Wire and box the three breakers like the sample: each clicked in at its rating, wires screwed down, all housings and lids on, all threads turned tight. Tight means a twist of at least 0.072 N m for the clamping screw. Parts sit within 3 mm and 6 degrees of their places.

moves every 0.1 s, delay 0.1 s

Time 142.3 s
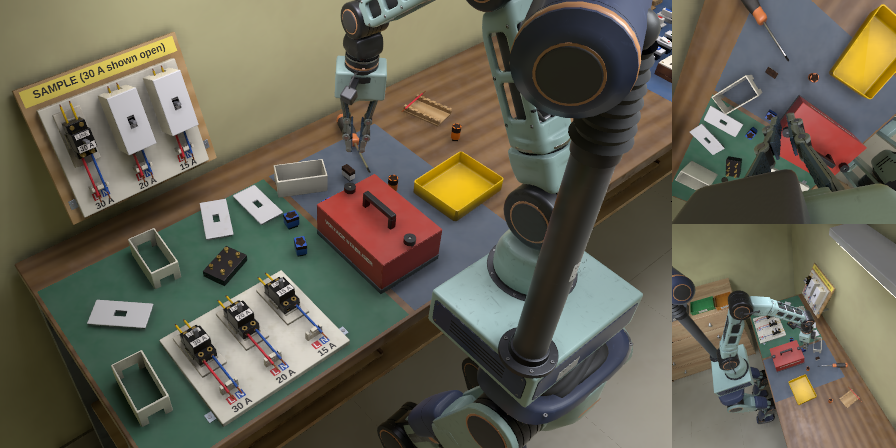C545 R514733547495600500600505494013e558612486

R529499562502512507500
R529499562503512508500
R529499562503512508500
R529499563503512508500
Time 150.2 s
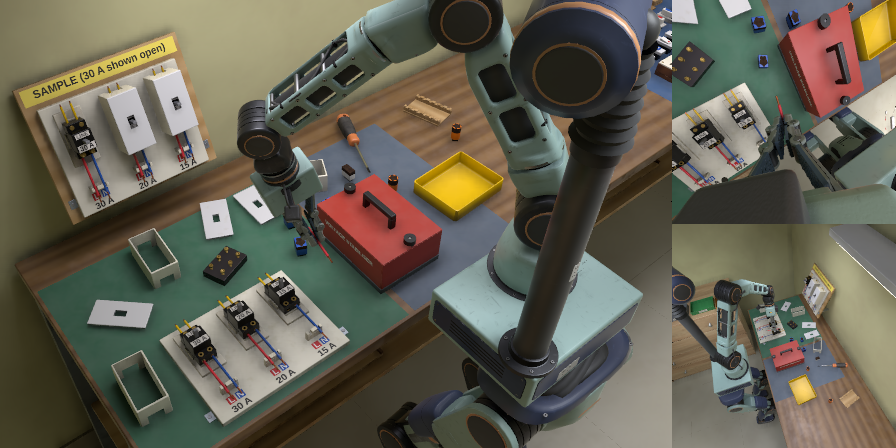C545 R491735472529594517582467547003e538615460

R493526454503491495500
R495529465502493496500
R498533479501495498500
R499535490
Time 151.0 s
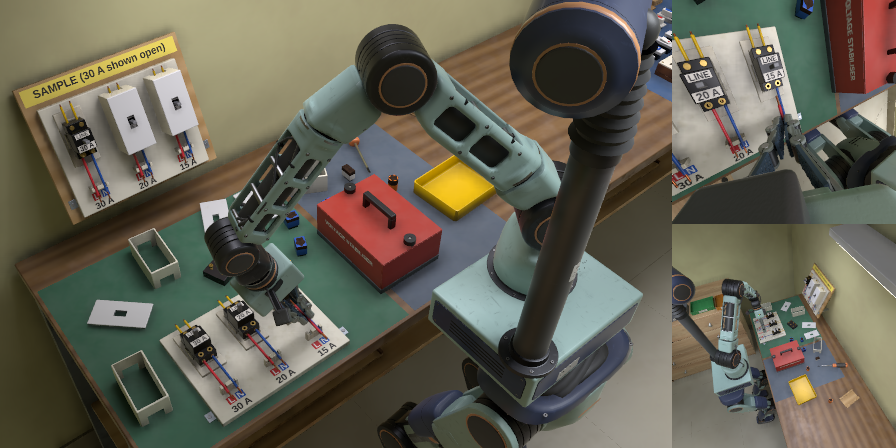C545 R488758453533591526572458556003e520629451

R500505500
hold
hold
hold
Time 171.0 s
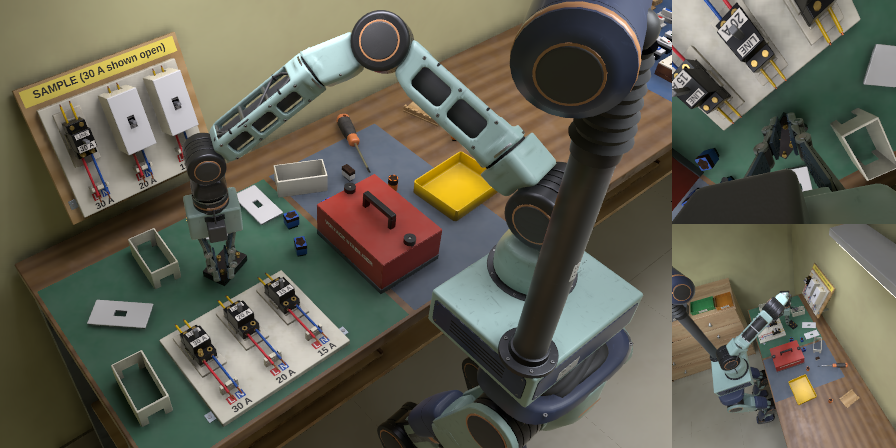C545 R448766487500600500403500474014e521650502

hold
hold
hold
hold
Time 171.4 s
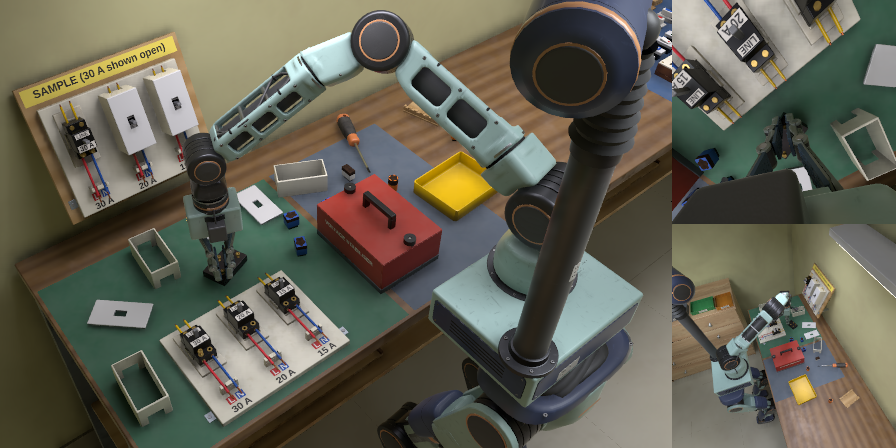C545 R448766487500600500403500474008e521650502

hold
hold
R500497500
R500493500
R500484500
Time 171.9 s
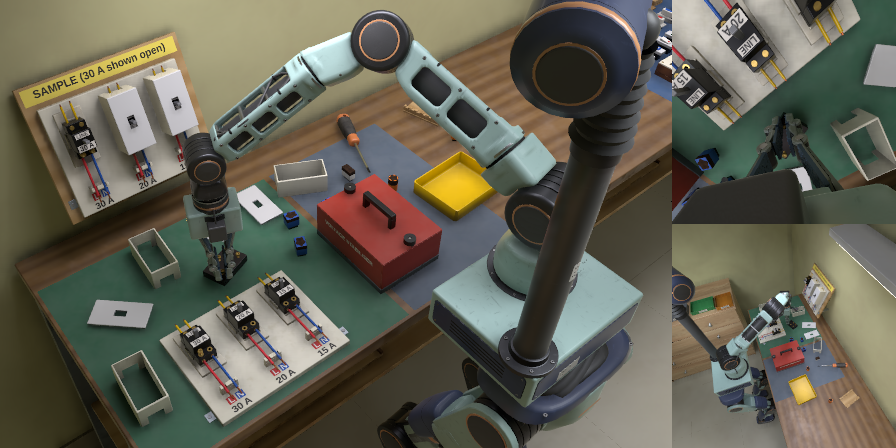C545 R448765487500600500403500474007e521649502

R500475499
R500465497500499500500
R500459492500498500500e510482496
R500460479500495499500e508483492
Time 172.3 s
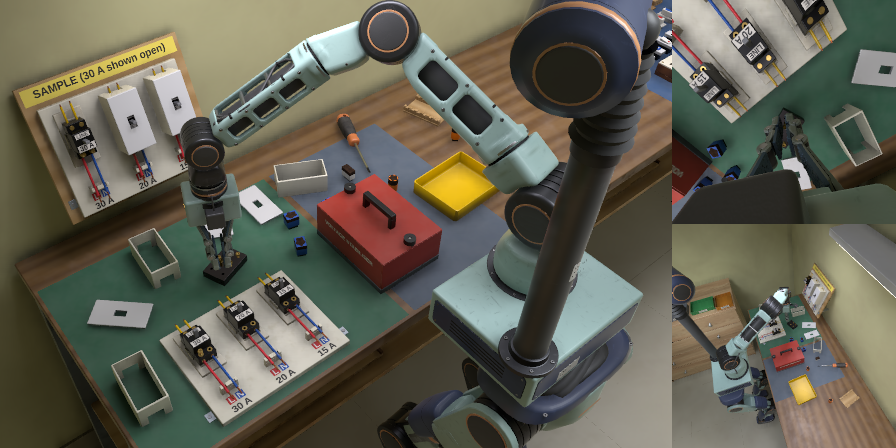C545 R447756486500600500404500474007e524644501

R500467466500492499500
R500477451500488500500
R501488440500486500500
R501499435500485500500
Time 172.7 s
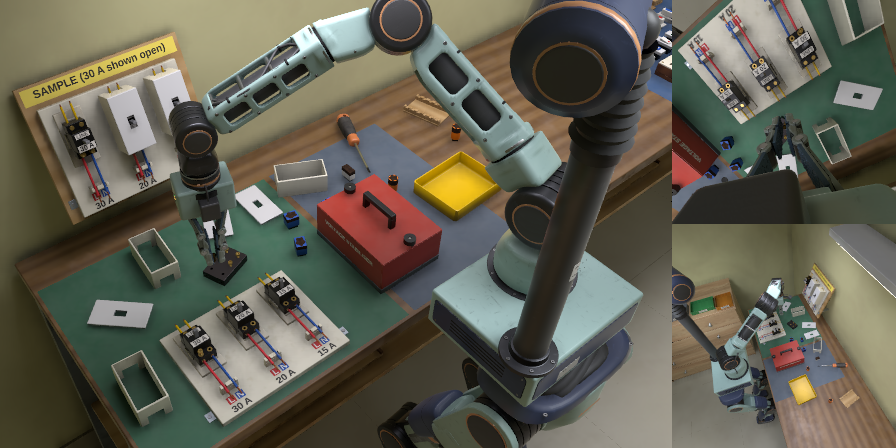C545 R448740469500600500408500460007e525637493

R501507435500485500500
R501516445500487500500
R500522459499490500500
R500525476499494500500
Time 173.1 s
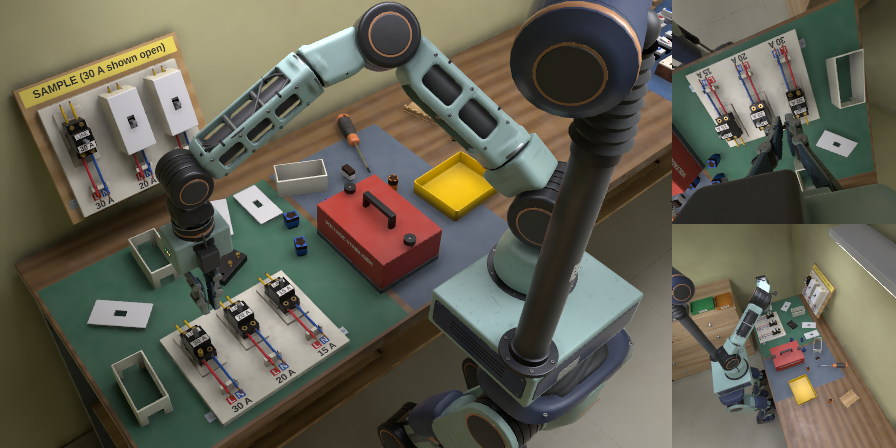C545 R448743445500600501417500444007e519639484

R500525488499497501500
R500519495
R500512499
R501506500500500500500
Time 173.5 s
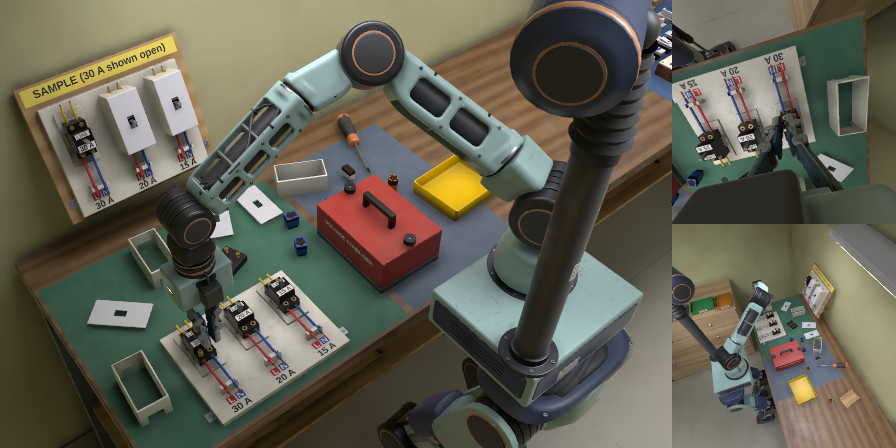C545 R448753438499600500421499439007e514644482

hold
R500500500
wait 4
R500501500
R500503500
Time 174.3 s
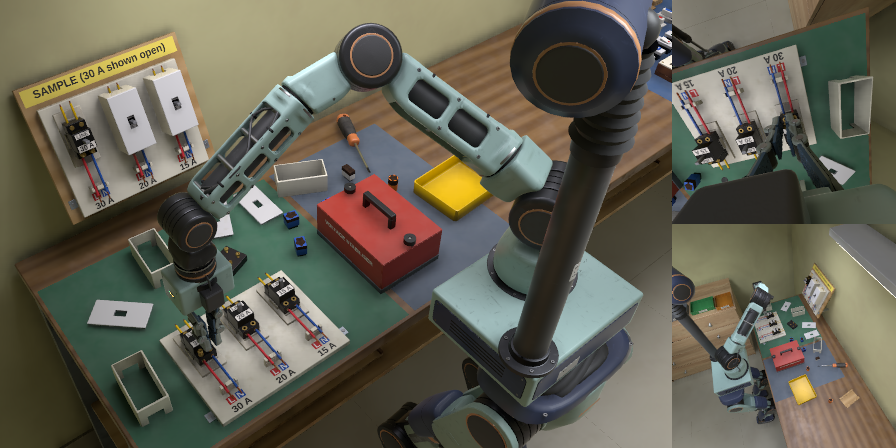C545 R448755438499600500421499439007e514644482

R500504500
R499505500
R500504500
R500503500
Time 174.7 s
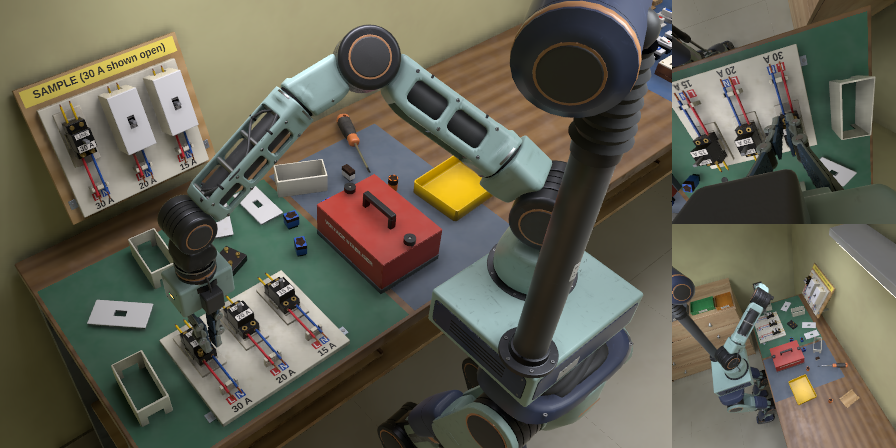C545 R448757438500600500421499439007e513645482

hold
hold
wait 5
R500502500
R500504500
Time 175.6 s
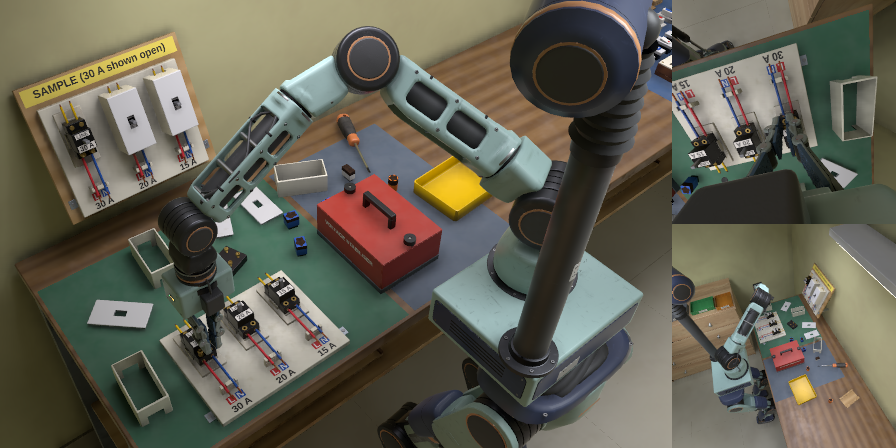C545 R448757438499600500421499439007e513645482

R500505500
R500504500
hold
R500501500
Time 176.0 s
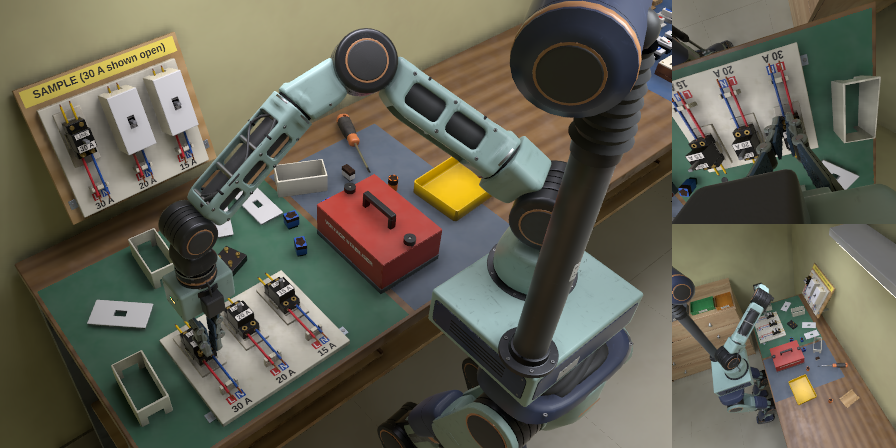C545 R448759438499600500421499439007e512646482

hold
hold
R500501500500500500510
R500501500500500500507
hold
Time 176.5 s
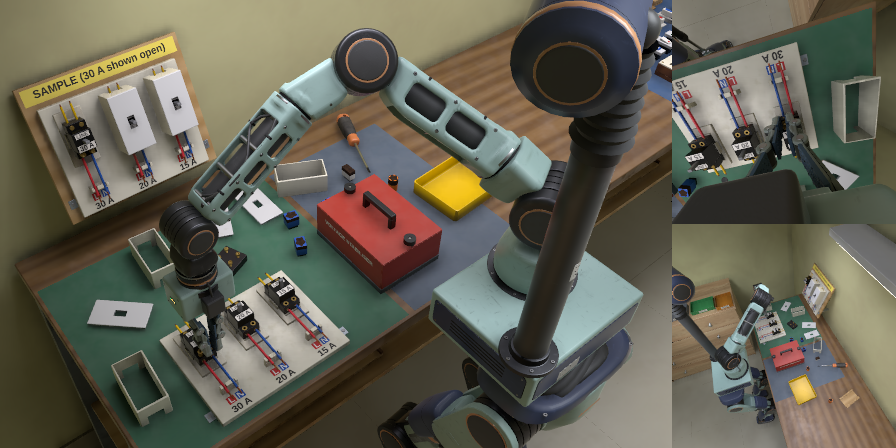C545 R448759438499600500421499439012e512646481

hold
hold
hold
hold
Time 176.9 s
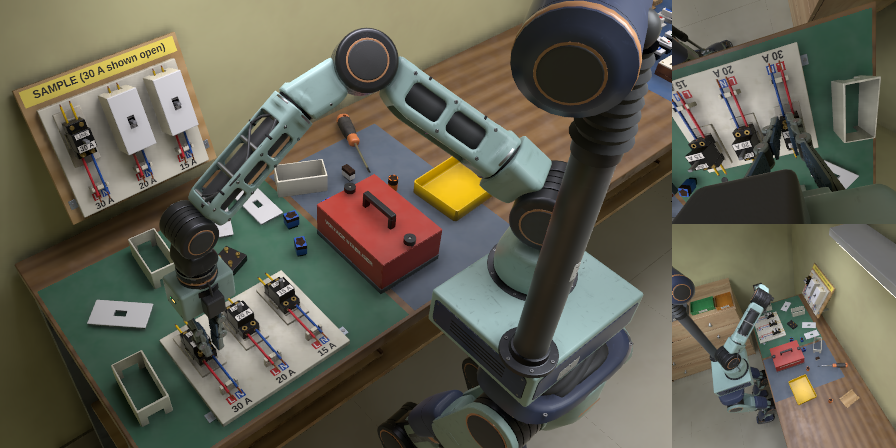C545 R448759438499600500421499439014e512646481

R500498500
R500494500
R500486502e504496504
R500478506500501500500
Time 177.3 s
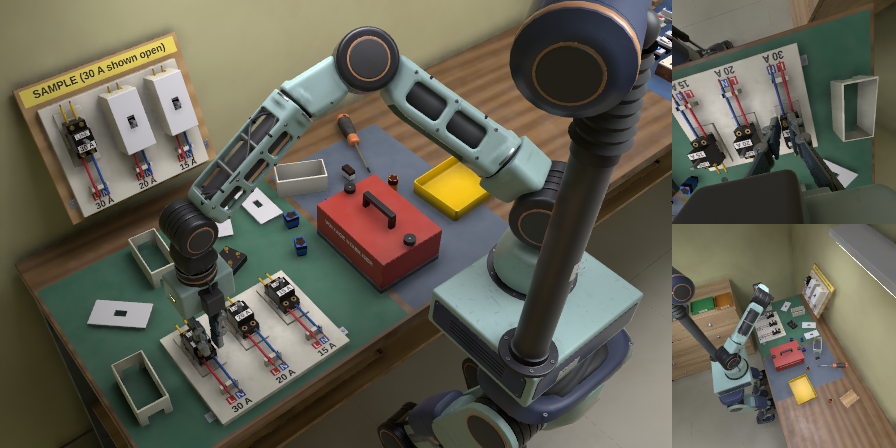C545 R448756439499600500421499439015e513645482

R500474517500504500500
R501473529500506499500
R503478545500509499500
R503486557500512500500
